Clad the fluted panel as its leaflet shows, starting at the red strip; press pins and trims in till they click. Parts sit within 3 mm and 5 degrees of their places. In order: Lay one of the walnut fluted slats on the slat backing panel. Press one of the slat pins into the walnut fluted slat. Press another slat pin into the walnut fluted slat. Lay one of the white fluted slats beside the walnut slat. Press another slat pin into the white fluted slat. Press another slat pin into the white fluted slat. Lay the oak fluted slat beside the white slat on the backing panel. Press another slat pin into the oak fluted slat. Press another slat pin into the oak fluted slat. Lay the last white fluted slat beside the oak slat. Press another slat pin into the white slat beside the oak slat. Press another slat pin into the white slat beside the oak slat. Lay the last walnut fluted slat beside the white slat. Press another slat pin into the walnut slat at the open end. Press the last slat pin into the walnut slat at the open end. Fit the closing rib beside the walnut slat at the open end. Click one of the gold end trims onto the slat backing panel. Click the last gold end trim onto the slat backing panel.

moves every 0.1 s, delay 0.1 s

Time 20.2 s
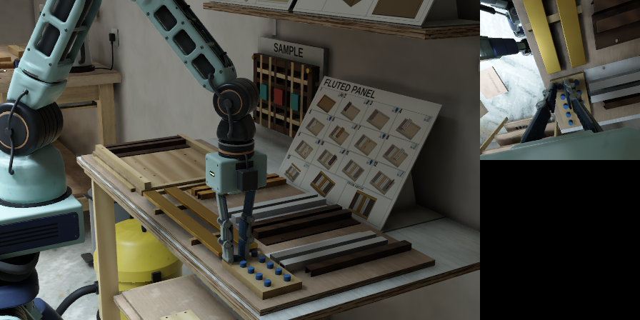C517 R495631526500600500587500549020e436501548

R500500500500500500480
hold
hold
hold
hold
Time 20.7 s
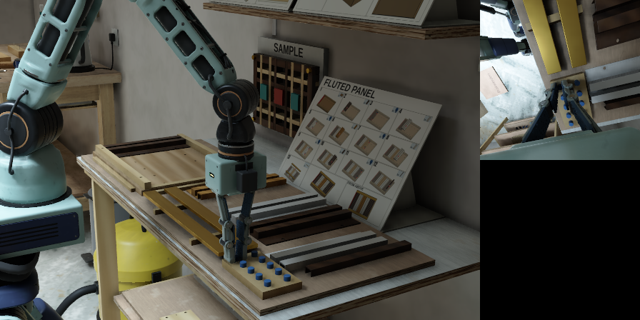C517 R495632526500600500587500549011e436501548

hold
hold
hold
R500496500
R500492500
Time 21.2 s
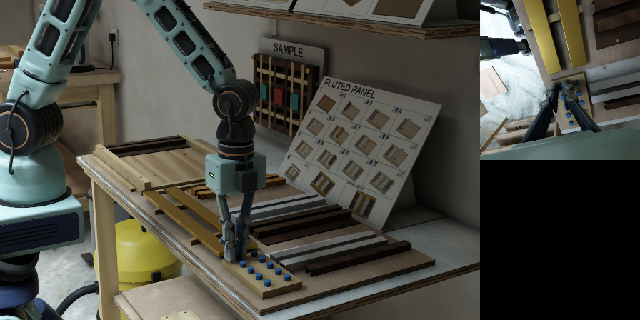C517 R495631526500600500587500549010e435500548

R500487500
R499485502
R495482512
R489482524
R483486538
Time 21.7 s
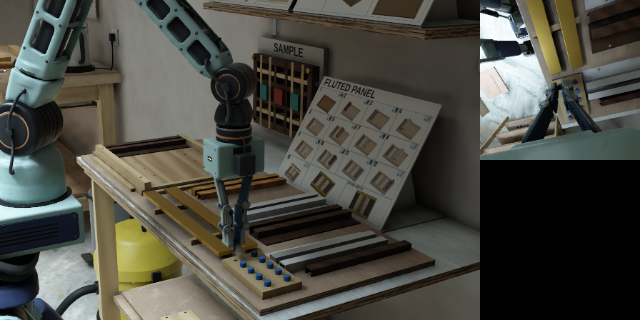C517 R493623531500600500587500549010e428497551

R479493547
R477498551
R477500551
R477500551
R477500552
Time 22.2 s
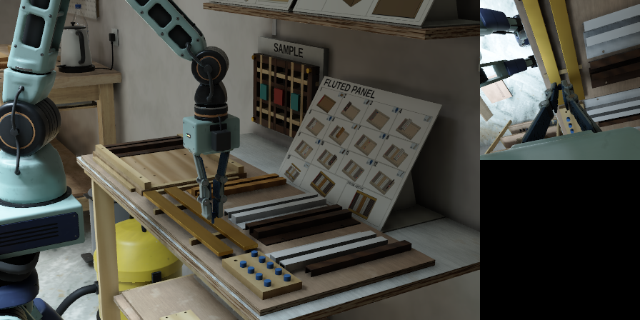C517 R481621558500600499587500549010e415492559

R477500551
R477500551
R477500551
R477500551
R477501551
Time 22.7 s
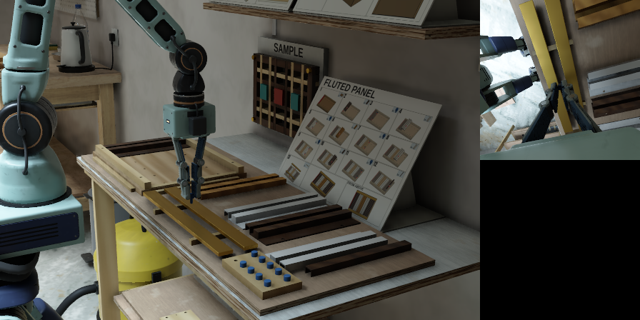C517 R470621583500600499587500549010e409491562

R477500551
R477500552
R477500552
R477501551
R477500552
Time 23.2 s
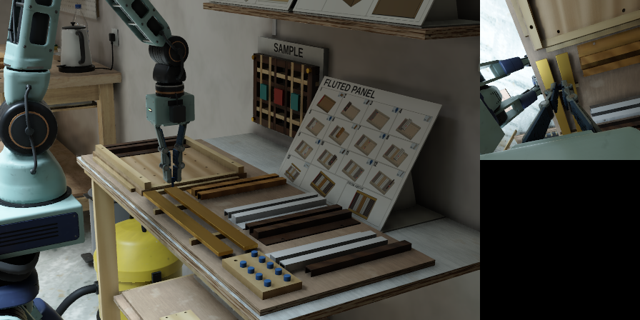C517 R456621613500600499587500549010e409492569

R477500551501500500500
R477500552
R477500552
R477500552
R477501551
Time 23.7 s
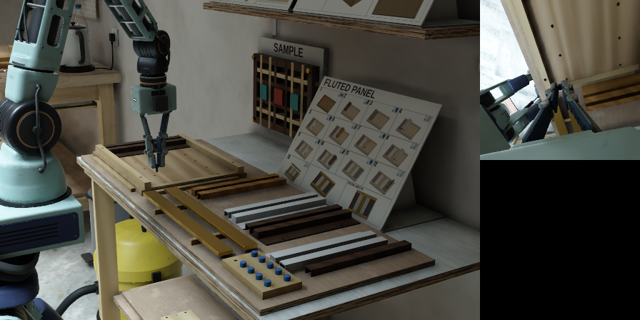C517 R444621641500600499587500549010e415495580

R477501551
R477500551
R477500551
R477500550
R477500551
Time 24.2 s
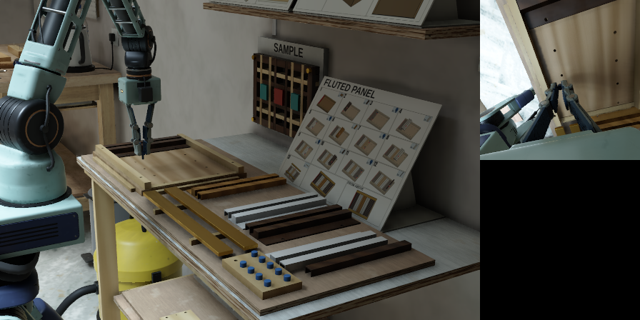C517 R431621669500600499587500549010e419502597

R477501550
R478503549
R480506544
R483509536
R489510523
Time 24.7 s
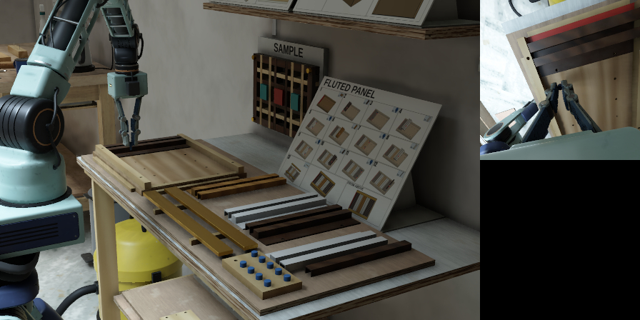C517 R421623692500600499587500549010e419512613

R495509512501500499500
R499505504
R500502501
hold
R500501500
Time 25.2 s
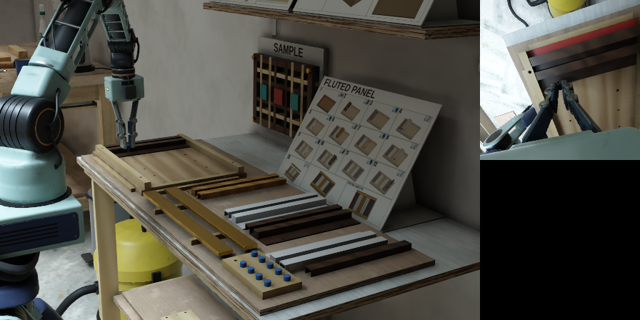C517 R419626697501600500587499549010e418516618

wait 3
R498502500
R496504500500499501500
R497505501
R499505501
R500505500
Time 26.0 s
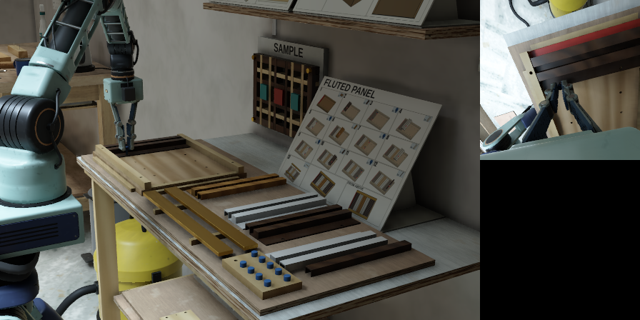C517 R418628697500600500587500550010e418517619

R500505499
R500504500
hold
hold
hold
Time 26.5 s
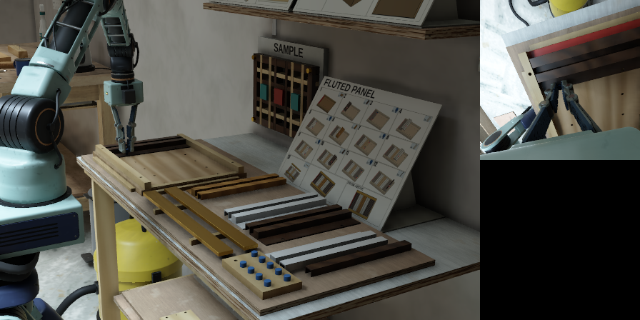C517 R418629697500600500587500550010e418518620

R500506500
R500511500
R500513500
R500514500500500500500
R500511500
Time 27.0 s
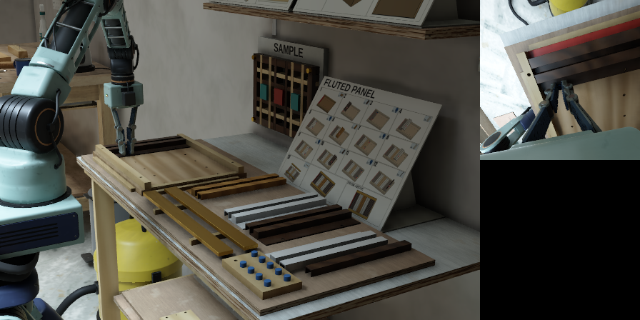C517 R418631697500600501587500550010e418519620

R500510500
R500504500
R500499500
R500498500
hold
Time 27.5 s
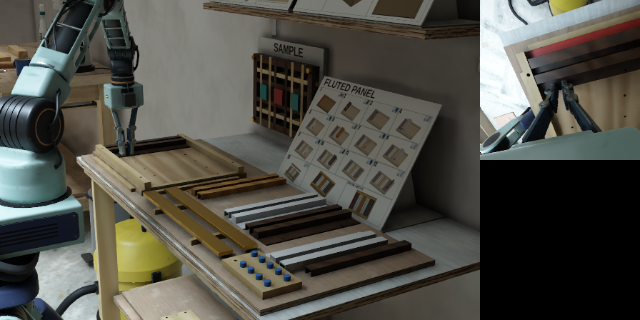C517 R418631697500600500587500550010e418518620

hold
R500498500500500500510
hold
hold
hold
R500496500
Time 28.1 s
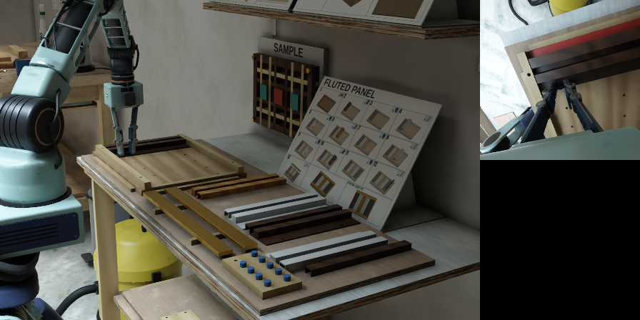C517 R418630697500600501587500550021e418518620

R500488499
R505482491
R513479476
R520483463
R523490456
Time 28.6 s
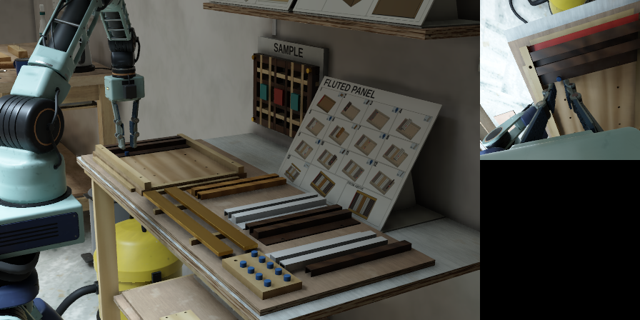C517 R421623690500600501587499550021e419510610

R524497454
R525499452
R525500452
R525500453
R525500453
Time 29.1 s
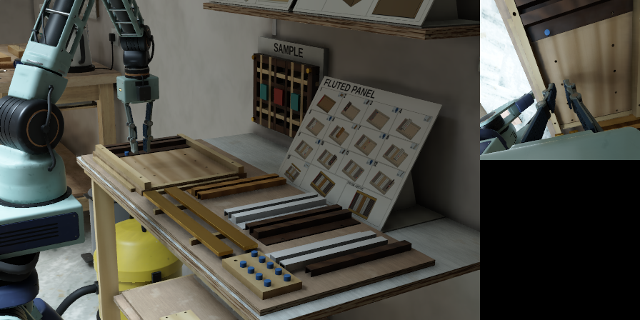C517 R434621664500600501587499550021e419500592

R525500453
R525500453
R525500452
R525500453
R525500453
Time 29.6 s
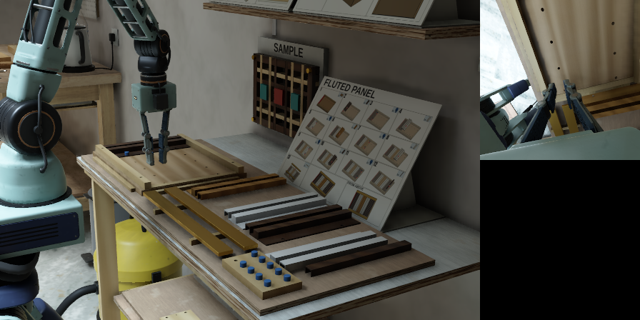C517 R448621638500600501587499550021e416494577

R525500453
R525500452
R525500451
R525500453
R525499454
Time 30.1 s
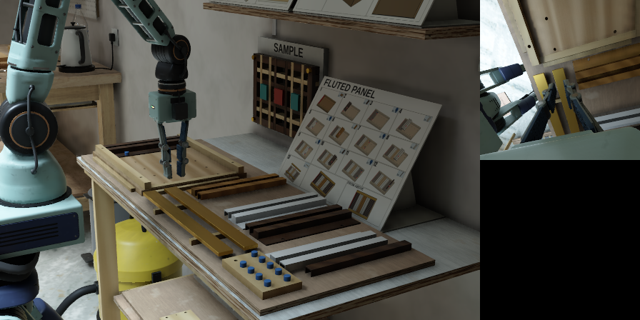C517 R461621612500600501587499550021e413492568

R525500452
R526500451
R526500453
R525500453
R525500452
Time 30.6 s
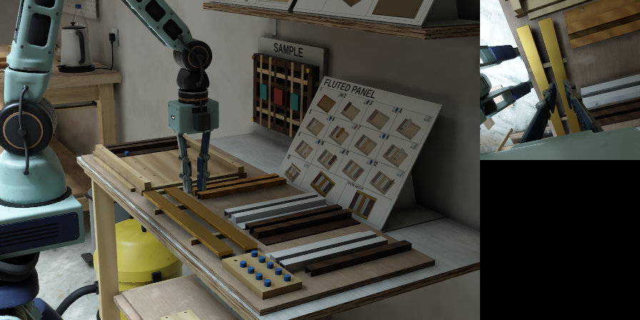C517 R475621587500600501587500550021e415492563

R525500452
R526500452
R526500451
R525500452
R524501453
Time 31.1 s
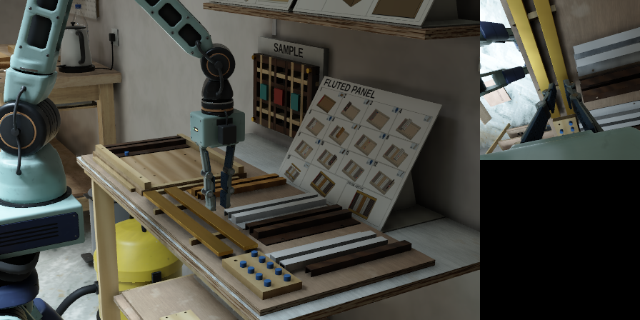C517 R488621560500600501587500550021e423494557

R525502452
R524505455
R522510458
R518515467
R513520476
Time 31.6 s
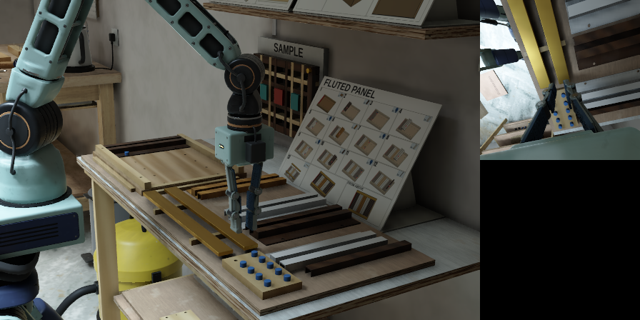C517 R501624536500600501587500550021e435500549

R507519487
R503514495
R501507499
R500503500
hold
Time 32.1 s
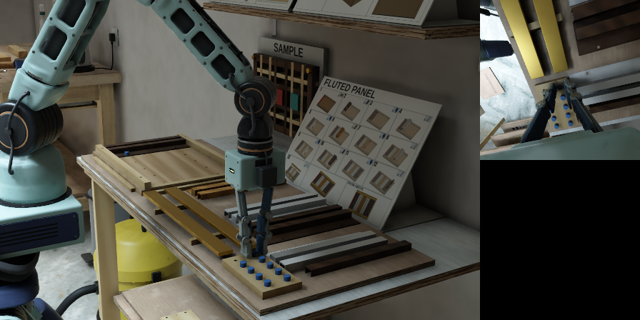C517 R504632531500600500587500550021e440503547

hold
R500500500500500499479
hold
R500500500500500500500
hold
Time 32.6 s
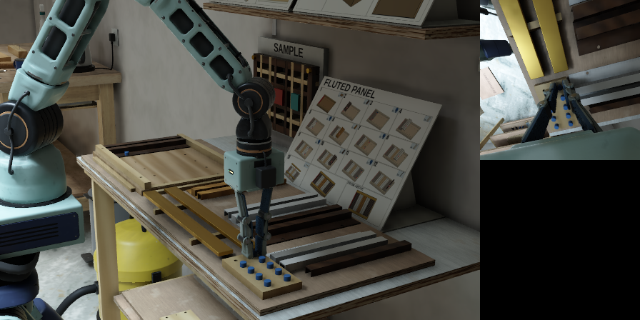C517 R503632531501600500587499550012e440503547

R500500500
hold
hold
hold
R500496500
R500492500
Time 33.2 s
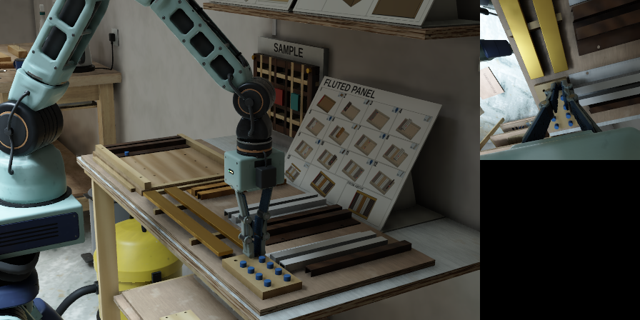C517 R504632531501600500587499550010e440503547

R500487500
R499485502
R497482512
R493482524
R489486538
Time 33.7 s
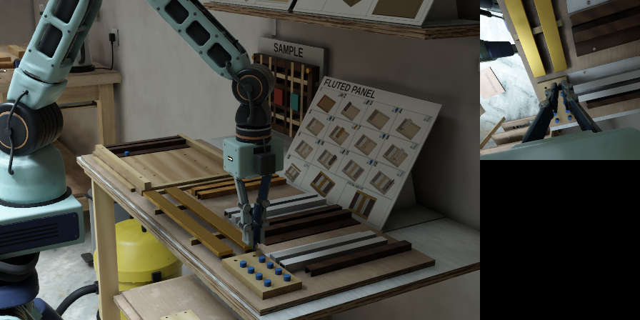C517 R503624535501600500587499549010e433499550

R486493548
R485497552
R484500552
R484500553
R485500553
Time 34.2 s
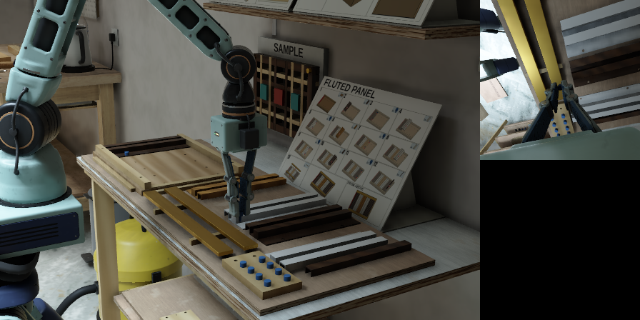C517 R495621560501600500587499550010e426495559

R485500552
R485500552
R484500552
R485500552
R485500552
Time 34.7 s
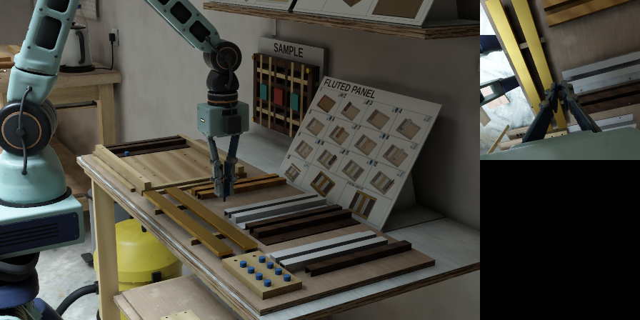C517 R487621589501600499587499550010e423495566

R485500552
R484500552
R485500552
R485501552
R485500553
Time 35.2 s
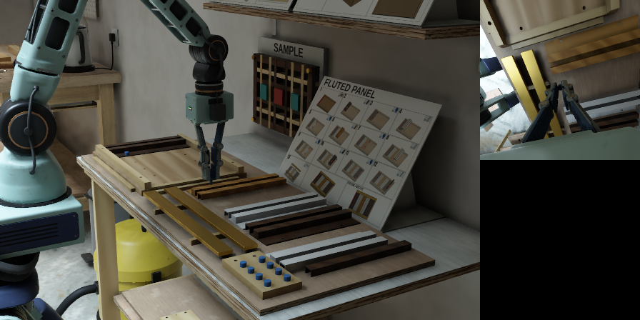C517 R479621617501600500587499550010e425497575

R484500552
R484500552
R485500552
R485500551
R484501552
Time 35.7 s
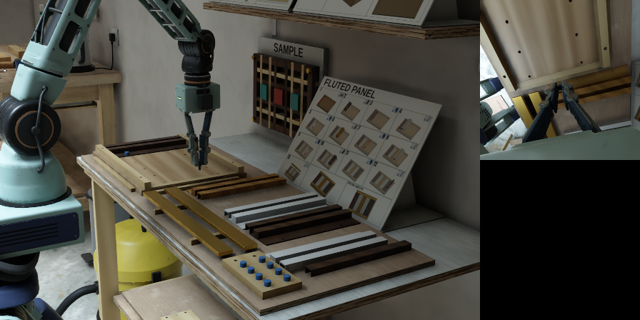C517 R471621645501600500587500550010e429502588

R485501552
R485500551
R484500552
R485500552
R485500553
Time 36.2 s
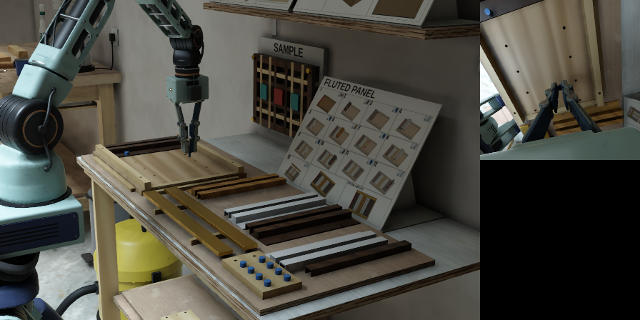C517 R462621673500600500587500550010e431511605

R485501552
R484501552
R484501552
R484503551
R487506544
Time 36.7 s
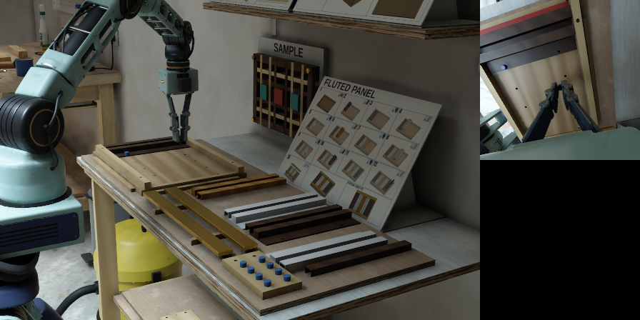C517 R454621702500600500587500550010e429528624

R489508537
R494509523
R497509512
R499506504
hold
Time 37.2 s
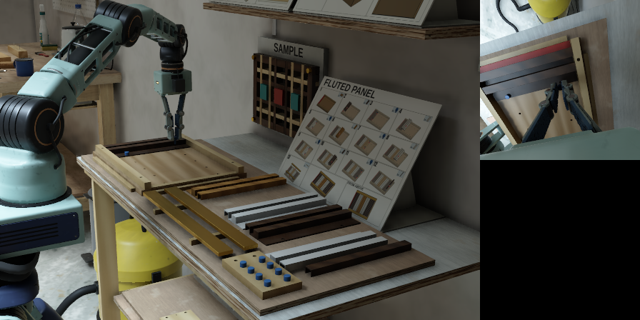C517 R450625715500600500587500550010e427539632

R500501500
hold
hold
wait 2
R501502499
R502504499
